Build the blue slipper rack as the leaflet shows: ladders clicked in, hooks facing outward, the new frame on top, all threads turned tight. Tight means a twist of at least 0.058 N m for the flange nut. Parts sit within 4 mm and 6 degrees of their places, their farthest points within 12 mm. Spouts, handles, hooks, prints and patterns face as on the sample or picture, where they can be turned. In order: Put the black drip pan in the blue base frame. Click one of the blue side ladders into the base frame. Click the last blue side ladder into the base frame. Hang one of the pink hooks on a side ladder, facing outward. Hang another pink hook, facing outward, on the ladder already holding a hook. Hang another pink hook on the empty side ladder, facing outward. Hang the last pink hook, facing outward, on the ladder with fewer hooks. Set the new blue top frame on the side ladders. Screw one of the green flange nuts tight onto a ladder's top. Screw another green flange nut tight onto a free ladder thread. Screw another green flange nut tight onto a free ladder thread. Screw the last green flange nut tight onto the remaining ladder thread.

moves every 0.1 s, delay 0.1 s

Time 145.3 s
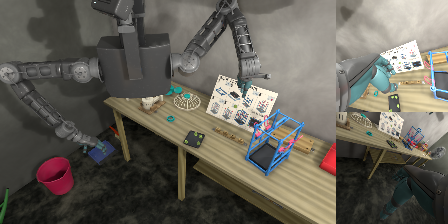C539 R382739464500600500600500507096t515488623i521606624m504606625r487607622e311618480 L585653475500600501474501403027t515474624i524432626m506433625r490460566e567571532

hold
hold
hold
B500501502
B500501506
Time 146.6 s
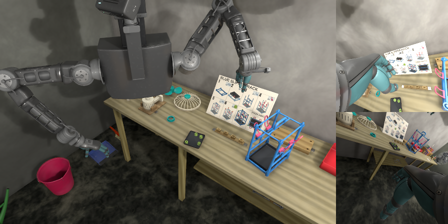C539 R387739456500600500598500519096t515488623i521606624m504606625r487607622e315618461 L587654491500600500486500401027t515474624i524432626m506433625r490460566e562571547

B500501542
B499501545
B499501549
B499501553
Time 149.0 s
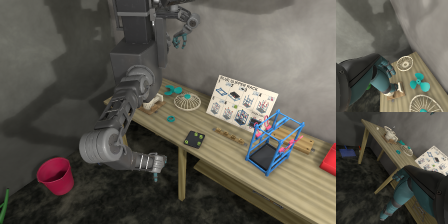C539 R481739428500600500511500599096t515488623i521606624m504606625r487607622e457618361 L506654630500600500590500457027t515474624i524432626m506433625r490460566e443571622

B503505588
B504505587
B504504586
B504504585
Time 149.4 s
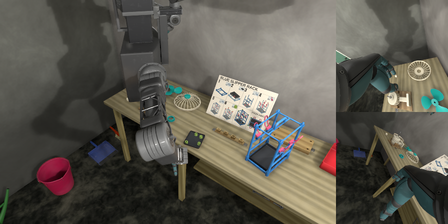C539 R502739438500600500485500599096t515488623i521606624m504606625r487607622e496618367 L473654640500600500598500482027t515474624i524432626m506433625r490460566e415571615

B504504584
B505503583
B505503582
B504503580
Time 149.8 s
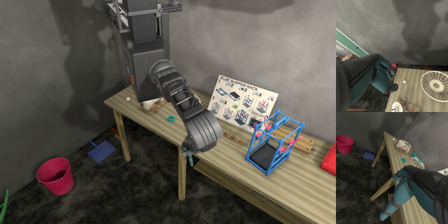C539 R520739453500600500460500592096t515488623i521606624m504606625r487607622e532618382 L441653640500600500600500508027t515474624i524432626m506433625r490460566e391571602

B504502578
B504501576
B503501574
B503501572
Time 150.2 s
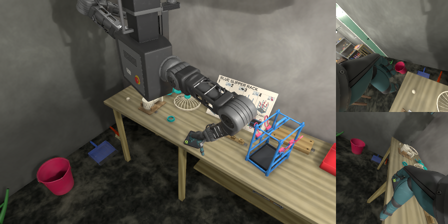C539 R533739469500600500440500580096t515488623i521606624m504606625r487607622e561618403 L412654632500600500595500531027t515474624i524432626m506433625r490460566e373571584

B503501570
B503501567
B503500564
B503500561
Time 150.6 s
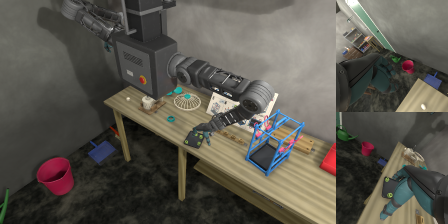C539 R540739485500600500425500566096t515488623i521606624m504606625r487607622e581618426 L389653620500600500587500550027t515474624i524432626m506433625r490460566e360571564

B502500558
B502500555
B501500552
B501500549
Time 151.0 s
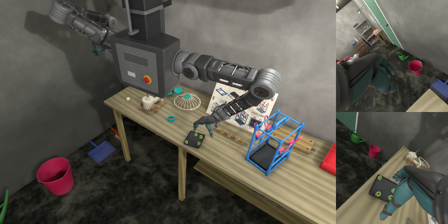C539 R545739499500600500414500552096t515488623i521606624m504606625r487607622e595618447 L372654605500600500577500564027t515474624i524432626m506433625r490460566e354571546

B500500545
B500500541
B500500537
B500500533
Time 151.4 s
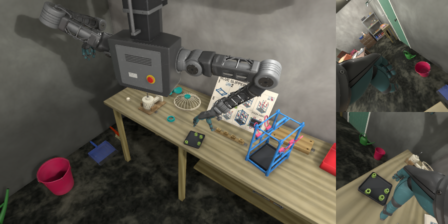C539 R546739509500600500408500540096t515488623i521606624m504606625r487607622e602618464 L360653592500600500567500574027t515474624i524432626m506433625r490460566e350571532

B500500529
B500500526
B500500522
B500500517
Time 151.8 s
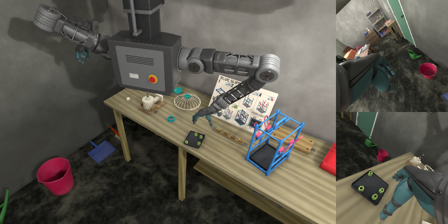C539 R546739516500600500405500532096t515488623i521606624m504606625r487607622e605618475 L354653583500600500561500579027t515474624i524432626m506433625r490460566e349571523

B500500513
B500500509
B500500505
hold
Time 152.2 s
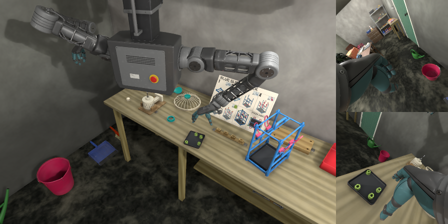C539 R545739519500600500404500528096t515488623i521606624m504606625r487607622e607618479 L351653579500600500558500582027t515474624i524432626m506433625r490460566e349571519

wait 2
Rr500499500
Ri501500500m501500500r500482501
Ri502500500r501452490
Ri502500500m502500500r502438461
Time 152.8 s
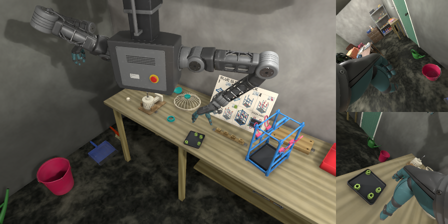C539 R545739519500600500404500528096t515488623i522605624m505606625r488583622e607618479 L351653578500600500558501582027t515474624i524432626m506433625r490460566e349571519

Rr502457450
Rr502484462
Rr501498481
Rr500500492
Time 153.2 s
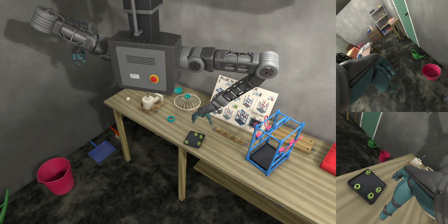C539 R545739519500600500404500528096t515488623i523606624m506606625r490540571e607618479 L351653578500600500558501582027t515474624i524432626m506433625r490460566e349571519

Rt500504501i500494501m500495500
R498502499500499500500t500512501i500485501m500488500
R495504498500497500500t500512501i501486501m500488500
R491507497500494500500t500513500i501489500m500488500
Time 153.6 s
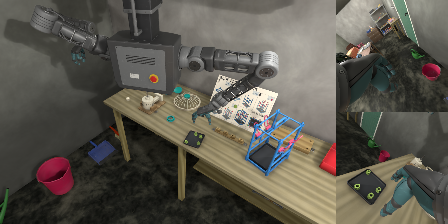C539 R545740519500600500403500526081t515498624i523592626m506596625r490540567e607619480 L351653578500600500558501582027t515474624i524432626m506433625r490460566e349571519

R488510496500492500500t500512500i500489500m500488500
R486512495500489500500t500513500i500489500m500488500
R484513494500486500500t500513500i500489500m500488500
R485514495500486500500t500511500i500488500m500488500
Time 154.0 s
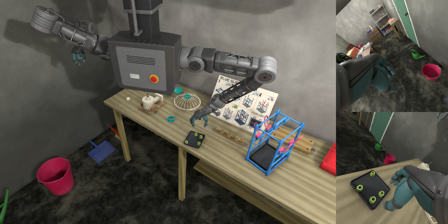C539 R539745516500600500401500510052t515513624i524579626m506581625r490540567e607628481 L351653578500600500558501582027t515474624i524432626m506433625r490460566e349571519

R488515497500488500500t500510500i500488500m500488500
R494513498500492499500t500509500i500494500m500489500
R498510499500496500500t500508500i500496500m500495500
R500507499t500503500m500497500
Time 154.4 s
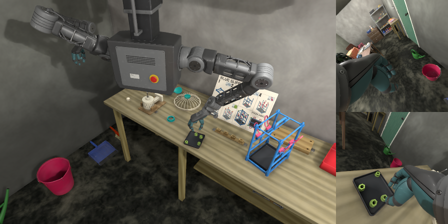C539 R536750515500600500400500497028t515525625i524568626m506568625r490540567e606635483 L351653578500600500558501582027t515474624i524432626m506433625r490460566e349571519

Rt500501499i500497499m500498499
R500501500t501510497i499493498m500493498r500500498
R500501500t500501500i500499500m500499500r500500499
Ri500502501m500502501
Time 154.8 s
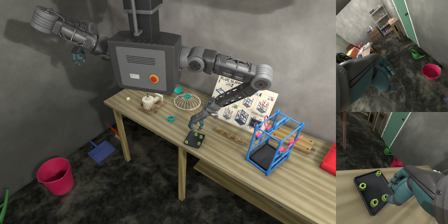C539 R536751515500600500400500497017t516531623i523563625m506563624r490540565e606636483 L351653578500600500558501582027t515474624i524432626m506433625r490460566e349571519

Rr500500501
hold
hold
R502505501
R503510502
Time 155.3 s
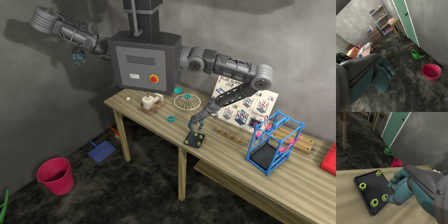C539 R536751515500600500400500497024t515527624i524566626m506567625r490540566e606637483 L351653578500600500558501582027t515474624i524432626m506433625r490460566e349571519

R503513502
R502513501
R501511500
R500508500
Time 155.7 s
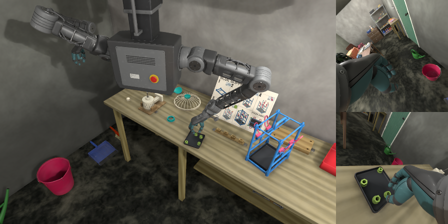C539 R537757516500600500400500497024t515527624i524566626m506567625r490540566e605641484 L351653578500600500558501582027t515474624i524432626m506433625r490460566e349571519

R499506500
R498505499
R497504499
R497503500
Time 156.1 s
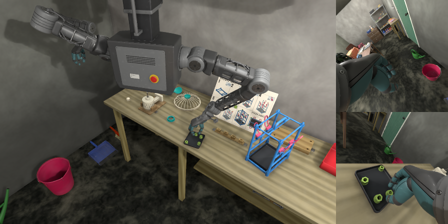C539 R536760516500600500400500498024t515527624i524566626m506567625r490540566e604643484 L351653578500600500558501582027t515474624i524432626m506433625r490460566e349571519

hold
hold
hold
Rt500505500i500494500m500495500
R500500500
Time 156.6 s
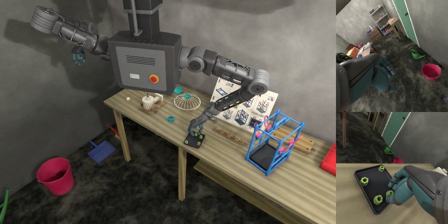C539 R536760516500600500400500497022t515528624i524565626m506566626r490540566e604644484 L351653578500600500558501582027t515474624i524432626m506433625r490460566e349571519

Rt500505500i500493500m500495500
Rt500504500m500495500
Rt500502499i500498499m500498499
Rt500506498i499497498m500497498r500500498
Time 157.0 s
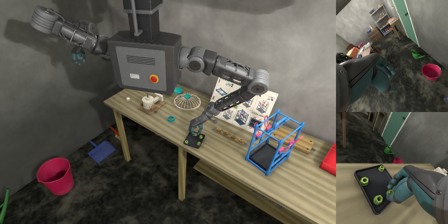C539 R536760516500600500400500497012t515532624i524558626m506561626r490540566e604644484 L351653578500600500558501582027t515474624i524432626m506433625r490460566e349571519

Rt501510497i499496498m500496497r500500497
Ri499496499m500495498
Rr500500497
Rt500505499i500498500m500496499r500500497
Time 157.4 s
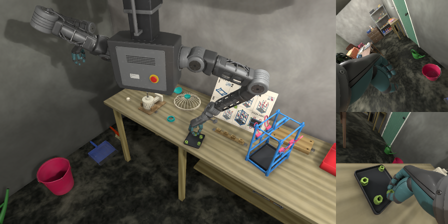C539 R536760516500600500400500497009t516534624i523556625m506561625r490540563e604644484 L351653578500600500558501582027t515474624i524432626m506433625r490460566e349571519

hold
Rr500501497
Rt500507498i500497499m500495498
R500497500
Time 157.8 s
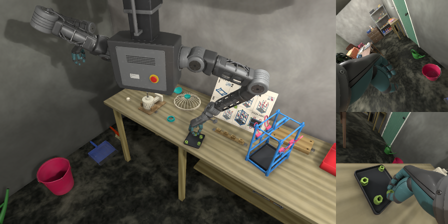C539 R536760516500600500400500497010t515534624i523556625m506561625r490541559e604644484 L351653578500600500558501582027t515474624i524432626m506433625r490460566e349571519

R500492500r500501498
R503485499500498499500
R507477498500495499500
R514470497500491500500
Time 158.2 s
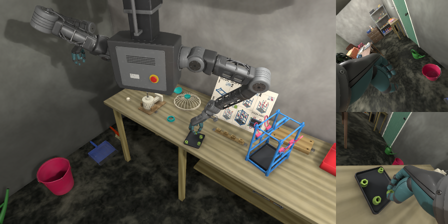C539 R537754515501600500400501494009t515534624i524556625m507561625r490542557e605638483 L351653578500600500558501582027t515474624i524432626m506433625r490460566e349571519

R522466494500488501500
R529466492500485500500
R532468491500483500500t501509497i499497499m499494498r500501499
R532471491499483500500t501510497
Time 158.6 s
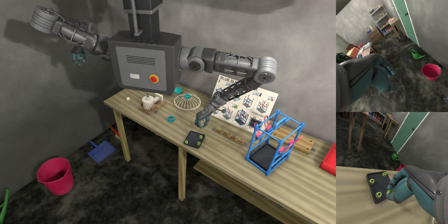C539 R548739513500600500404500473009t515534624i524556625m506561625r490542557e607622481 L351653578500600500558500582027t515474624i524432626m506433625r490460566e349571519

R533473492499483500500t501510497i499496499r500501499
R533474492500482500500m500493498
R532476492500482500500
R531477492500482500500t500507498i500499499
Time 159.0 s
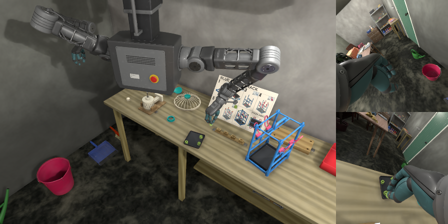C539 R563727510500600500414500448000t516542622i523553624m506555624r490543556e605609478 L351653578500600500558501582027t515474624i524432626m506433625r490460566e349571519

R531478492499482500500t499494503i501506502m500504502r500498507
R530480492499483500500t499493503i501505501
R519488495500489500500r500499507
Ri500501500r500499505
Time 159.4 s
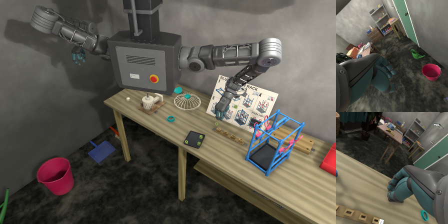C539 R574719507500600500429500430007t515536624i524558625m506558625r490541563e603600477 L351654578500600500558500582027t515474624i524432626m506433625r490460566e349571519

hold
R500500500500500500500
hold
hold
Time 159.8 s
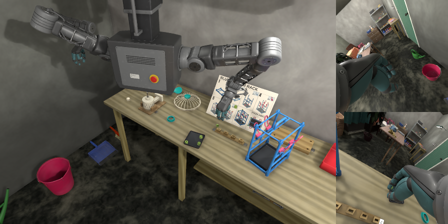C539 R574719507499600500429500429008t515536625i524558625m506558626r490540566e603600477 L351653578500600500558501582027t515474624i524432626m506433625r490460566e349571519

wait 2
Rt500497500i500504501m500499499
Rt499486502i499517503m499490490
Rt500473502i498531502m499483471
Rt501461499i496533500m500486462
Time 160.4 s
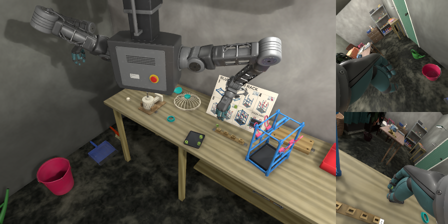C539 R574719507500600500429500430018t514527626i523570628m505551619r490540566e603600477 L351653578500600500558501582027t515474624i524432626m506433625r490460566e349571519

Rt501469498i493529496m501497464
Rm501501480
Rt500490498i496508497
Rm500501496
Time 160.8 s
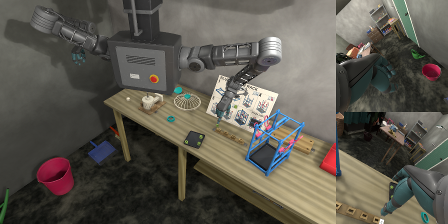C539 R574719507500600500429500430066t515492624i517604625m506543577r490540566e603600477 L351653578500600500558501582027t515474624i524432626m506433625r490460566e349571519

Ri499502499
Rt499503501i499498501
R500502501500499500500t500515501i500488500
R499506503500498500500t500515501
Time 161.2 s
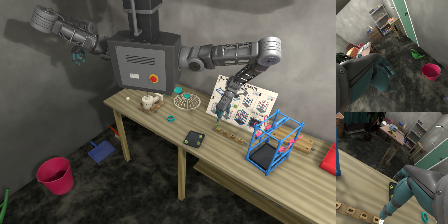C539 R574719507500600500429500429067t515490624i515601625m506544574r490540566e603601477 L351653578500600500558501582027t515474624i524432626m506433625r490460566e349571519

R499509505501495501500t500512500i500489500
R499509506502491502500t500510500i500488500
R499510506502487502500t500513500i500487500
R499512507502484503500t500512500i500489500
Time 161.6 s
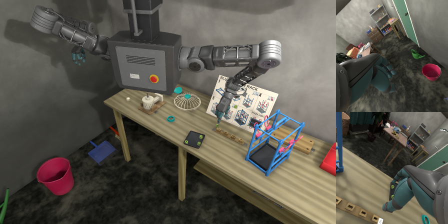C539 R574723509497600502437500423041t515508625i515583626m506544574r490540566e605607478 L351653578500600500558501582027t515474624i524432626m506433625r490460566e349571519

R498512508503483503500t500510500i500489500
R498511507503482503500t500509500i500495500
R498511507502482504500t500507500i500495500
R498511507501482504500t500501499i500495499r500500499
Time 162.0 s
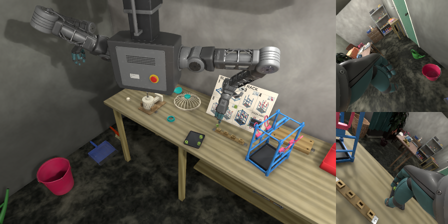C539 R573728512492600504459500409022t515521625i516572625m506544574r490540566e607616481 L351653578500600500558501582027t515474624i524432626m506433625r490460566e349571519

R497510507501481504500t500500499i499499500r501500500
R497509506502481504500t500503500i500498500
R497509506501482504500t501508499i501494499m500500498r500500498
R497508506501482504500t500500501i500499500m500500499r499500500
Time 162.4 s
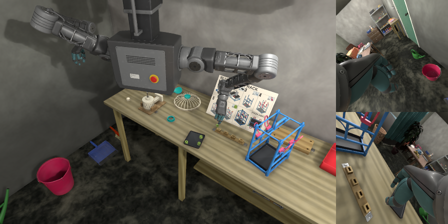C539 R571732515484599502486500401018t515524624i515570625m506544574r491540566e607625483 L351653578500600500558501582027t515474624i524432626m506433625r490460566e349571519

R497508507501482504500t500499500m500500501
R497508507500482504500r500500501
R497508507499482504500
R497508507499482504500
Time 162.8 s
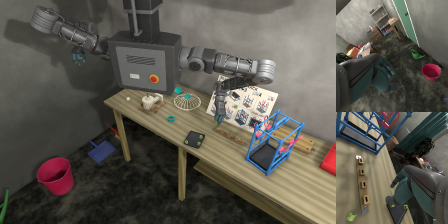C539 R570736518478597497513500401017t515525624i515569625m506544574r490540566e607633486 L351653578500600500558501582027t515474624i524432626m506433625r490460566e349571519

R497508507499482504500
R497508508499481504500
R497508508499481504500
R498507508499482504500
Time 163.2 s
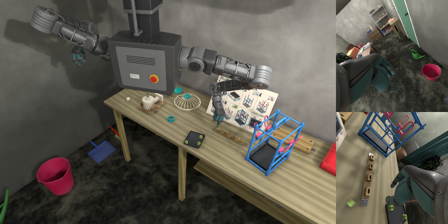C539 R568739520474596488541500409017t515525624i515569625m506544574r490540566e606642489 L351653578500600500558501582027t515474624i524432626m506433625r490460566e349571519

R499507508498482504500
R499507509498482503500
R499507510498482503500
R500506510497481503500
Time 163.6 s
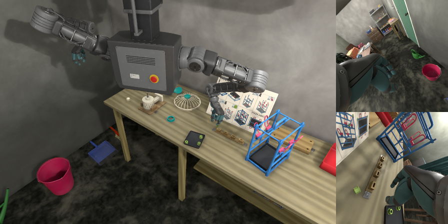C539 R567742524473594478564500423017t515525624i515569625m506544574r490540566e604649492 L351653578500600500558501582027t515474624i524432626m506433625r490460566e349571519

R501505510497481503500
R502505510497482503500
R503505510497482502500
R504504510496482502500
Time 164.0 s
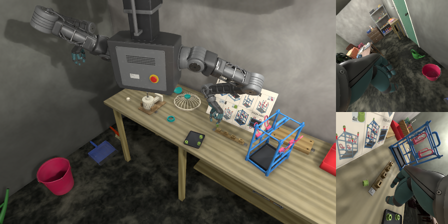C539 R568744528476591466583500444017t515525624i515569625m506544574r490540566e602655496 L351653578500600500558501582027t515474624i524432626m506433625r490460566e349571519

R505503510496482502500
R506503510496481502500
R507503509496481502500
R507503510497482501500
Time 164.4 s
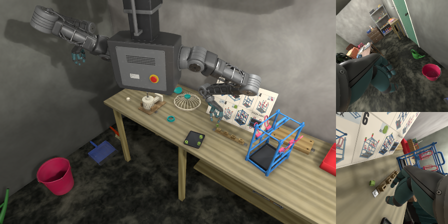C539 R571746532485588454595500469017t515525624i515569625m506544574r490540566e600658500 L351653578500600500558501582027t515474624i524432626m506433625r490460566e349571519

R507503509496482501500
R507504509496482501500e500501512
R507507509496482500500e502498516
R508508508496481500500e502496518
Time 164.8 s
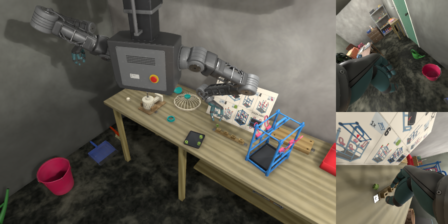C539 R574747535497585447600500496017t515525624i515569625m506544574r490540566e600658506 L351653578500600500558501582027t515474624i524432626m506433625r490460566e349571519

R506510506496483500500e501497517
R504511504497486499500e500499516
R501510502498490499500e499501512
R500509501499494500500e499501509
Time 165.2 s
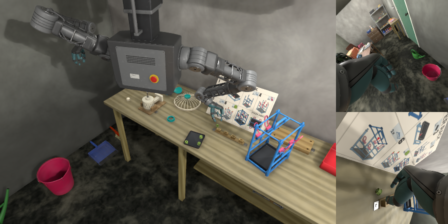C539 R577752538511581443598500519017t515525624i515569625m506544574r490540566e600658512 L351654578500600500558501582027t515474624i524432626m506433625r490460566e349571519

R500506500499497500500e500499507
R500503500e500498505
Re500499503
R500501499
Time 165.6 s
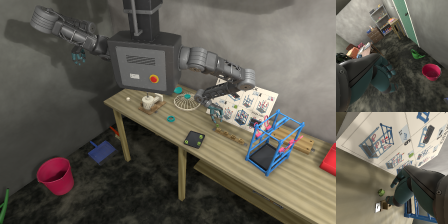C539 R577754538514581443597500523017t515525624i515569625m506544574r490540566e600658515 L351653579500600500558501582027t515474624i524432626m506433625r490460566e349570519

R500501500
hold
hold
hold
R500503500
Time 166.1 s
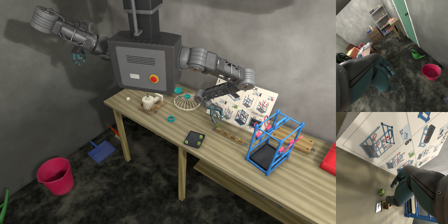C539 R577754538514581443597500523017t515525624i515569625m506544574r490540566e600658515 L351653578500600500558501582027t515474624i524432626m506433625r490460566e349571519

R499506500
R498511500
R498514500
R499514500
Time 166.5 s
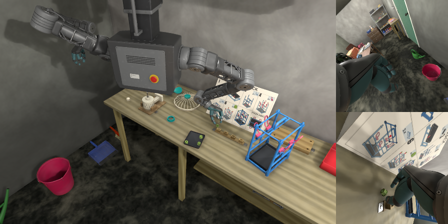C539 R576758538514581443597500523017t515525624i515569625m506544574r490540566e598660516 L351653578500600500558501582027t515474624i524432626m506433625r490460566e349571519

R500511500
R500508500
R500505500
hold
